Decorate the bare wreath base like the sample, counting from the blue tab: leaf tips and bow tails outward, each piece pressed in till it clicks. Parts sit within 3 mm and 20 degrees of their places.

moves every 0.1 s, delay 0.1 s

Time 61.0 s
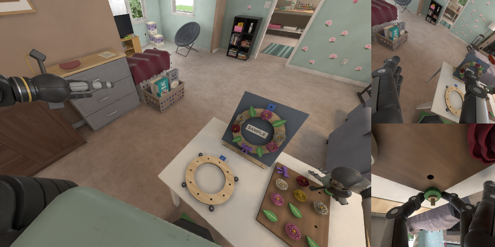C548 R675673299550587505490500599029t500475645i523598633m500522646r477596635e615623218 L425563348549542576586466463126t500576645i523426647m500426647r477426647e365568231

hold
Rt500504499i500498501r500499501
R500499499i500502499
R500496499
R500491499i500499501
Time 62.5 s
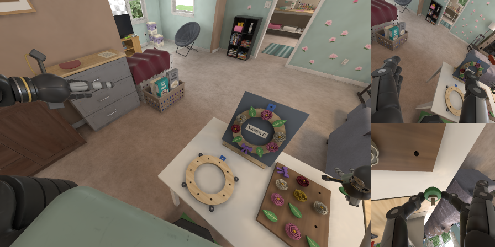C548 R678657293550586509538469587029t500475645i523591639m500522647r477595636e603632222 L425563348549542576586466463126t500576645i523426647m500426647r477426647e365568231

R503502488540525504500e473512464
R504502487542522506500e462515476
R505501487542521509500e453517498
R505501488542519512500e454515520
R505502488542517515500e465510528
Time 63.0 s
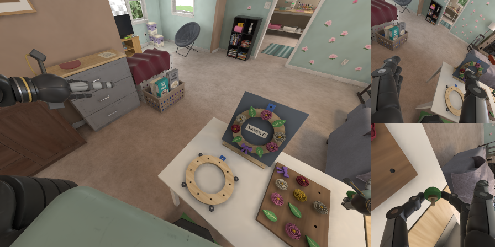C548 R680657288552573544573435521029t500475645i523591639m500522647r477595636e586640210 L425563348549542576586466463126t500576645i523426647m500426647r477426647e365569231

R505505488541515519500e482504525
R505507487541512522500
R506510487539507521500
R506513488535502519500
R506513489529498514500
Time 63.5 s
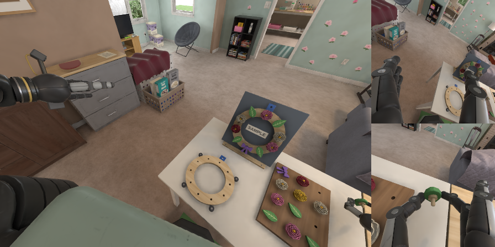C548 R683659283548547574588468464029t500475645i523591639m500522647r477595636e577642220 L425563348549542576586466463126t500576645i523426647m500426647r477426647e365568231

R504514491521496506500e520495482
R503515493513496501500e517496479
R501514495507497500500
R500511498
R500508500
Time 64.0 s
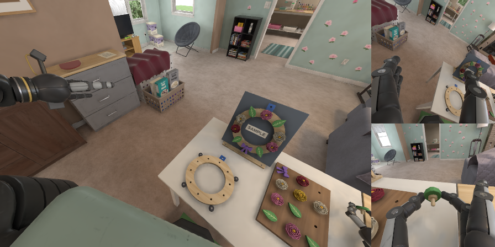C548 R685666279538519591592500462029t500475645i523591639m500522647r477595636e586640214 L425563348549542576586466463126t500576645i523426647m500426647r477426647e365568231

R500505500
R500504499
R500503499
hold
hold
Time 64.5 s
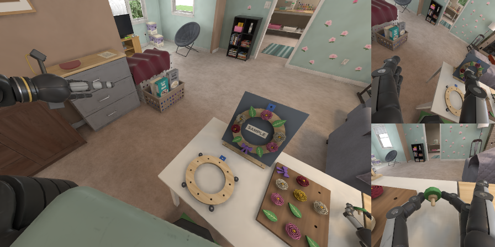C548 R685668279538519591592500462029t500475645i523591639m500522647r477595636e587639213 L425563348549542576586466463126t500576645i523426647m500426647r477426647e365568231

R500503499
R499506498
R499508496
R499509495
R498507494
R498505493499500500500
